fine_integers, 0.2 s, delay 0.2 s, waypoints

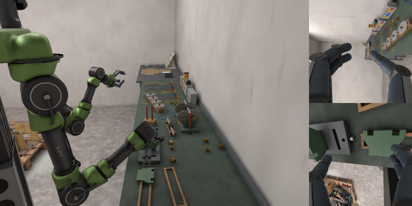R 489 -91 986, 13 26 -96, -49 -82 -29, 118, tips 0 -68 146, 12 67 147, -12 67 147. L 602 462 1259, 91 42 -2, -2 -1 -100, 35, tips 0 27 145, 12 -26 147, -12 -25 146. Base. Camera 66 -910 1600, 47 81 -35, 86 -51 -2
48899,-9123,98555,-27523,7514,-855,11806,0,-6836,14590,1152,6665,14679,-1151,6696,14710,60249,46240,125886,-13997,8936,-8780,3530,0,2671,14507,1152,-2600,14682,-1151,-2537,14623,0,0,0

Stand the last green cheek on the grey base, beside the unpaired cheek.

47259,-12020,94645,-27683,11982,2943,11766,0,-6832,14594,1152,6631,14688,-1152,6688,14717,60249,46206,125903,-13987,8974,-8817,3431,0,2678,14502,1152,-2586,14686,-1152,-2508,14618,14,7,1
